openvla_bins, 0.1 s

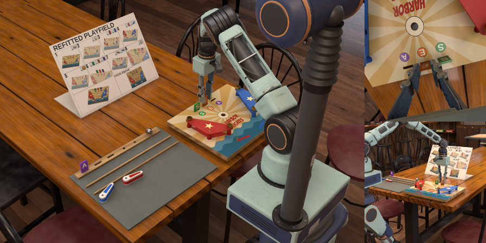R 91 -101 1896, 0 79 61, -69 44 -57, 27. Base. Camera 1154, 0 -79 -61

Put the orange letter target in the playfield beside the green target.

128 130 129 128 128 128 35 128 128 128
